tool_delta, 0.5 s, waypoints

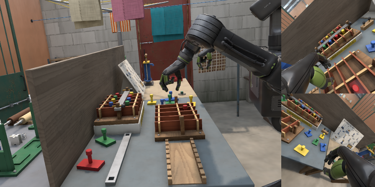R 389 222 1447, 0 100 0, -97 0 26, 15, tips 15 32 124, 24 62 126, 6 62 126, -10 40 66, -22 39 60. L 127 250 1070, -1 100 1, 99 1 -11, 34, tips 15 -22 124, 23 -71 126, 7 -71 125, -10 -40 66, -22 -39 60. Base. Camera 436, -2 24 97, 100 9 0

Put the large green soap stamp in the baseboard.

R500501500500500500501t500500500i500500500r500500500l500500500 L403332498500499511501t500500500i500500500r500500500l500500500 B500500500
